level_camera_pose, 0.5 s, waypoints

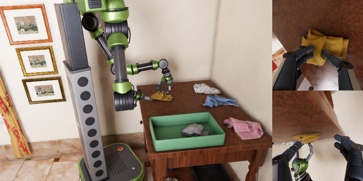R 24 718 1352, 41 56 73, -87 0 49, 89, tips 0 -54 145, 12 52 147, -12 53 146. L 172 726 1457, -26 95 18, 78 32 -53, 20, tips 0 19 146, 12 -18 146, -12 -18 147. Base. Camera 1542, -2 43 90, 100 5 0
R506680588541556573413500549089t500500500i500500500m500500500 L543682614474595518578532447020t500500500i500500500m500500500 B500500500

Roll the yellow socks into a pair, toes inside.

R506680588541556572413500549089t500500501m500500501 L544682614488599507582514444026t500503500i500497500m500497500
